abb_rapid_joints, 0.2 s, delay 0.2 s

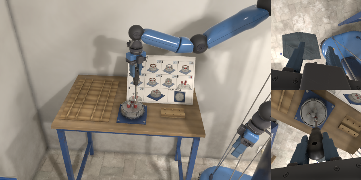R joints -2 52 56 0 -108 -120, 701 -195 288, 0 0 -100, -84 -54 0, 31. L joints 0 -37 138 0 -80 -29, 286 215 144, 34 0 -94, -45 -88 -16, 50. Torso joints 830. Base. Camera 748 906 920, -3 -83 -56, -100 4 1
T_ROB_R: MoveAbsJ [-1.9,51.7,56.3,0.0,-108.0,-120.5], vmax, fine, tool0;
T_ROB_R: g_MoveTo 31.1;
T_ROB_L: MoveAbsJ [-0.2,-37.1,137.6,-0.1,-80.5,-28.7], vmax, fine, tool0;
T_ROB_L: g_MoveTo 49.7;
Set_torso [830.2];
Set_base [0.0,0.0,0.0];

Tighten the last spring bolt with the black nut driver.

T_ROB_R: MoveAbsJ [-1.9,50.7,58.3,-0.1,-108.8,-66.3], vmax, fine, tool0;
T_ROB_R: g_MoveTo 21.7;
Set_base [0.0,-0.2,0.0];
